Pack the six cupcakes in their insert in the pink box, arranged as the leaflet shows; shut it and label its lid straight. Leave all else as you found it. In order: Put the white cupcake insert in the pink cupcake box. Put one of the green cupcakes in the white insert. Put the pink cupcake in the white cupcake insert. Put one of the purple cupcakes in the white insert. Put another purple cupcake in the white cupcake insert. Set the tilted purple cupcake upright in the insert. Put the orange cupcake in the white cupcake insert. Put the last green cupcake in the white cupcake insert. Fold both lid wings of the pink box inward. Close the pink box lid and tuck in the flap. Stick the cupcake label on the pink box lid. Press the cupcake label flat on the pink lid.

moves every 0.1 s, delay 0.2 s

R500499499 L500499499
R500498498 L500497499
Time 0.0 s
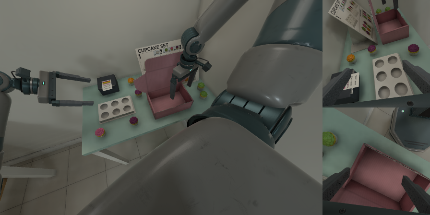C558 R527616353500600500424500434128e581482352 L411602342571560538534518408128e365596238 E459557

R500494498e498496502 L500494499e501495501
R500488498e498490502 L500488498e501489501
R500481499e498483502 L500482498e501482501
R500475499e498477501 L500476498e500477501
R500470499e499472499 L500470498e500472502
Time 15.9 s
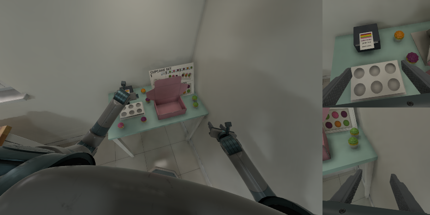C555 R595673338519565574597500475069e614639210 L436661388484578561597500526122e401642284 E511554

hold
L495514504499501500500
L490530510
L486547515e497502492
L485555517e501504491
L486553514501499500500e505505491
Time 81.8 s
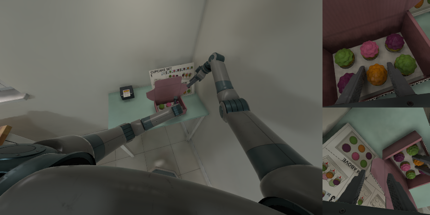C555 R555650417462590521452500412054e580598317 L520696385495582557600500509053e448639306 E511554

L500484492
L501469485
R499498498 L501453481e498499501
L499444481e498497504
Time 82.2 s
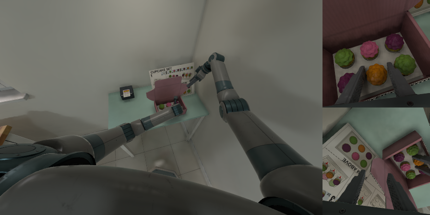C555 R555650417462590521452500412054e580598317 L520694384495582557600500509053e448639306 E511554

L492439487499502500500e492493510
L482439493498506501500e482489517
L468443500496510501500e467486521
L456449504495514502500e453484521
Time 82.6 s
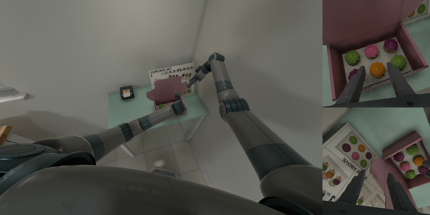C555 R555650417462590521452500412054e580599317 L520679379496582557600500508053e446638307 E511554

L447457509495518501500
L442464512495520501500
L440470517494522502500
L439474521494522502500e432469514
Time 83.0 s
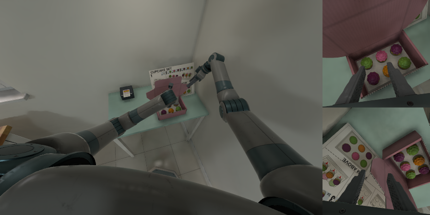C555 R555650417462590521452500412054e580598317 L508662380503585553600501493053e432634313 E511554

L439477524495522501500e435467510
L440480524496521501500e439467505
L447485523497518500500e449470503
L457492519497514500500e462476501
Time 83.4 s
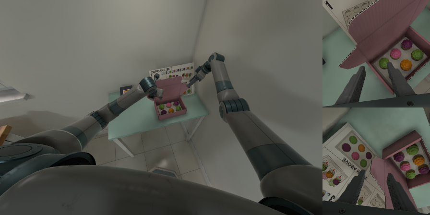C555 R555650417462590521452500412054e580599317 L486652388515588544594501466053e405622318 E511554

L473497512
L487498506499504500500
hold
hold
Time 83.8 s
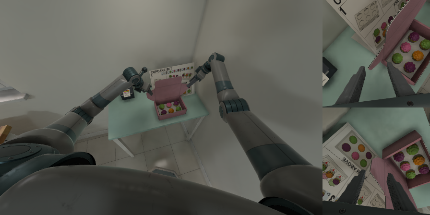C555 R555650417462590521452500412054e580599317 L473650394521590539588500452053e395616317 E511554

hold
hold
hold
hold
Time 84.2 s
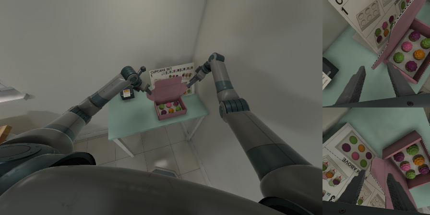C555 R555650417462590521452500412054e580599317 L472650394521590539587500452053e394615318 E511554

L501499498
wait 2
R499509500 L503509502
R497519502500500500494 L504519505500500500494
R494531503 L505531508
R492535504500500500492 L505536509500500500492
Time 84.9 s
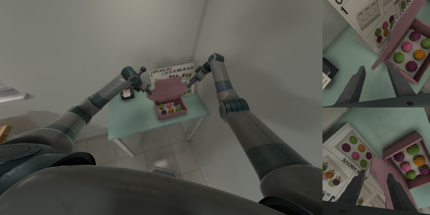C555 R555653418462590521452500412047e579598318 L472653395521590538587500452047e395616317 E511554

R491533503 L506534508
R492526502500500500496 L505527506500500500496
R495517501 L504517504e510508498
R496510499501501500493 L503510502501499500493
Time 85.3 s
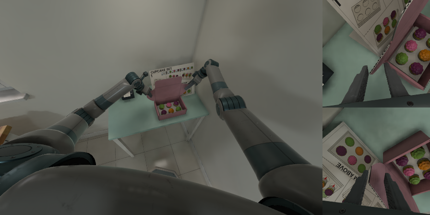C555 R552664419461590521452499412035e575595320 L474664398521590538587500451035e398619316 E511554

R500504496501504500500 L503505498502496500500
R501503491501508501496 L504504494502492500494
R502501487502513502500 L505502490503486499495
R502501484503517503493 L507502487504482499494
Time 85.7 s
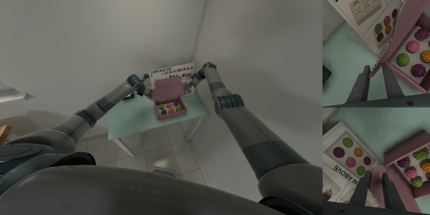C555 R552667420462590522450500413025e574595321 L475666399521590539588500453025e399621316 E511554

R500500481504521504495 L510502485505479499500
R499500479504523504495 L513501483505477499490
R496499478504525504500 L515500484506476499500
R494499478505525504496 L516500487506475500500e539523490
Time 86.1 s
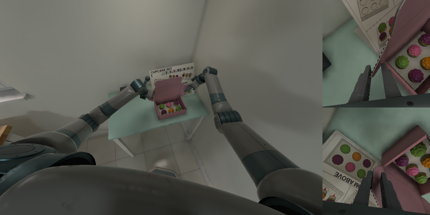C555 R552667414465587534432501427018e577616306 L477667394512587547597501474016e404627311 E511554

R491499480505525504500e482539463 L518499489506475500500
R488498482505524504493 L520499491506476500493
R484498483504521504486 L522498493505478500486
R485498486504520502500 L520498496504479500500
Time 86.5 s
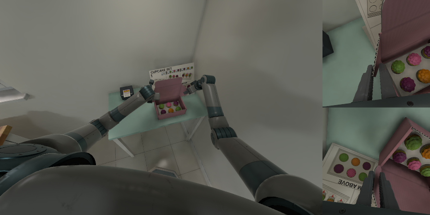C555 R548667408473584547414501448008e573630293 L483667390499584554600501501008e416634308 E511554

R491498490503521502500 L515498498504479500500
R491499492503521502500 L513499499503479500500
R492499493503518502500 L510499499504482500500
R494500494504513502500 L508500498504487500500
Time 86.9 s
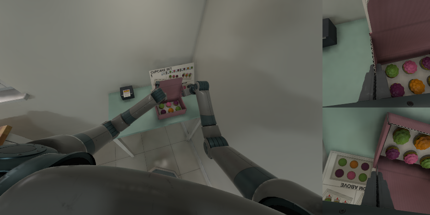C555 R544667404482582555405500469002e564637286 L489667390486582556597500524002e430637308 E511554

R497502494507507503500 L505502496507493501500
R499505492511503503500 L504505493511497503500
R501508490516501505500 L504508490516499505500
R502510487520500506500 L504511488520500506500
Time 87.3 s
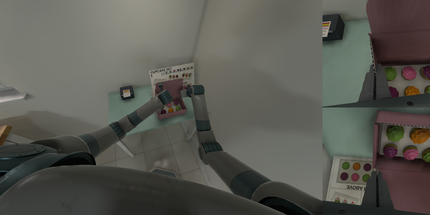C555 R543668403487578562402499481002e560641279 L491668389478577560593499536002e435639306 E511554

R503513486523500506500 L504513486522500507500
R503515486524499507500 L504516486524500507500
R503516487525499507500 L504517488524501508500
R503517489525498506500 L503518489524502509500
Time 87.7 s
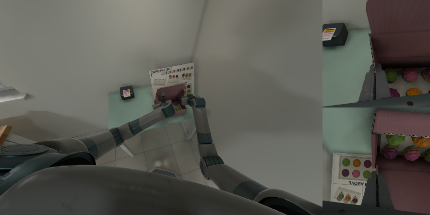C555 R544672400483562576402497481002e561647268 L492672386474562574593497536002e434642301 E511554

R503516490523497505500 L502517490522503509500
R503513492520496503500 L501515492518504509500
R503508494513497501500 L501510494512504507500
R502504496507498500500
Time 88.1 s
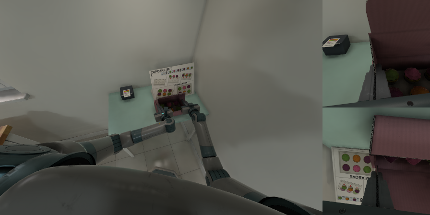C555 R545678397478538590403496478002e567652253 L492677383471538588594496533002e433646294 E511554

hold
hold
R499498499500499500500
hold
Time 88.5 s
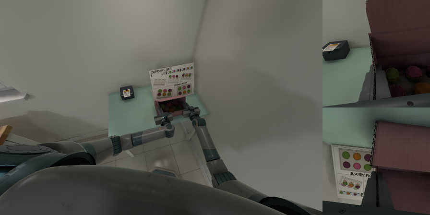C555 R546680396476529593403498476002e573652250 L492679382472529591595497530002e432646292 E511554

hold
hold
R498498499500499500520
hold
hold
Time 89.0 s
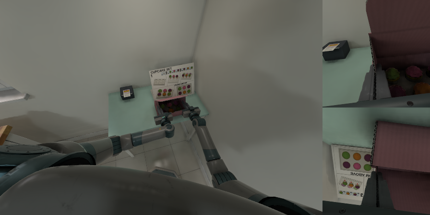C555 R546680396476530592403498476003e574652250 L492679382472530591595497530002e432646292 E511554

hold
R503497491
R506492477
R510488463500500499500
